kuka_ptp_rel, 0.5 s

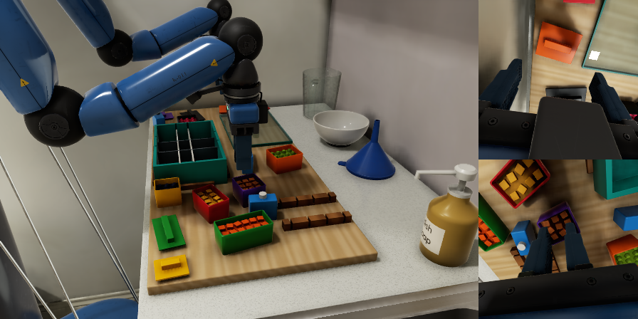R joints -5 11 103 1 -114 9, 491 -179 111, 0 1 -100, 7 100 1, 22. L joints 18 20 90 0 -110 -18, 529 357 107, 0 0 -100, 0 -100 0, 94. Torso joints 831. Base. Camera 369 -827 445, 16 88 -45, 98 -18 -2

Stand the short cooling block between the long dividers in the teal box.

R: PTP_REL {A1 8.31, A2 3.29, A3 -4.47, A4 -0.14, A5 0.83, A6 -7.30}
L: PTP_REL {A1 0.11, A2 -0.03, A3 0.03, A4 0.05, A5 0.00, A6 -0.09}
